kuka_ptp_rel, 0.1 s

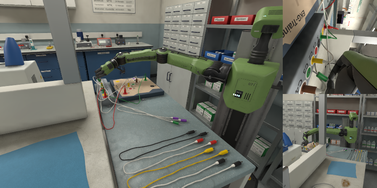R joints -19 101 48 40 38, 512 -739 93, 66 -56 -50, 70 70 15, 0, tips 16 38 107, 19 52 108, 7 45 63, -10 43 56. Torso joints 467. Base. Camera 942 61 411, -66 -61 -45, -68 73 1

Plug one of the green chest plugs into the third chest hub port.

; hold
